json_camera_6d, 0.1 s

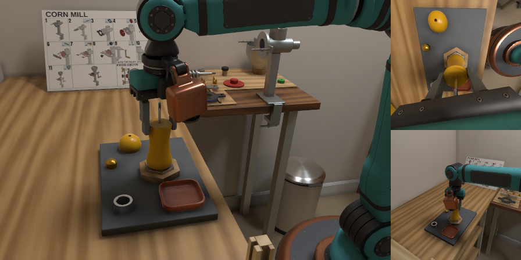R -76 -9 713, -5 89 45, 88 -18 45, 51. Camera 454, 4 -89 -45
{"arm": {"position": [-0.076, -0.009, 0.713], "rotation": [-0.481, -0.417, 0.771, 0.875, -0.177, 0.450], "gripper": 0.051}}

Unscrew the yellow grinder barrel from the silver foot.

{"arm": {"position": [-0.076, -0.009, 0.713], "rotation": [-0.859, -0.270, 0.436, 0.510, -0.370, 0.776], "gripper": 0.066}}
